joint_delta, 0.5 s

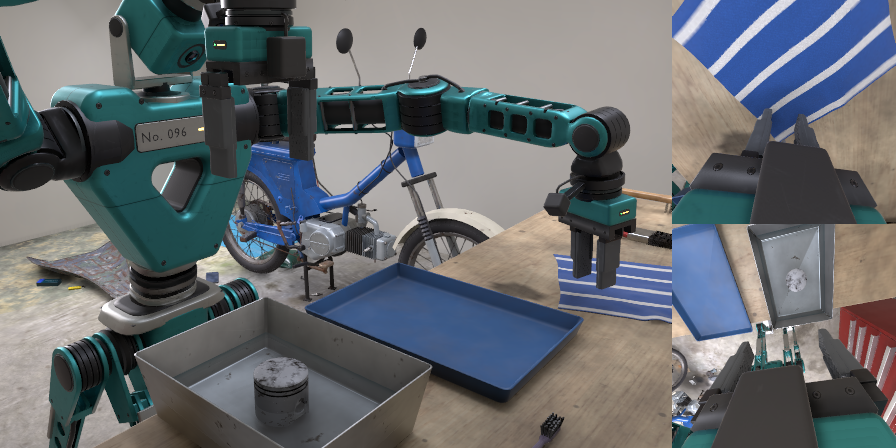R joints 136 28 -114 83 129 -97 49, 450 -144 263, 0 0 -100, 0 -100 0, 94. L joints 96 22 -106 33 98 -85 75, 644 313 43, 6 10 -99, 91 -42 1, 34. Torso joints 162. Camera 900 -547 386, -63 71 -31, 75 66 0

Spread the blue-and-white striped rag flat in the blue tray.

L496491519500518474547499
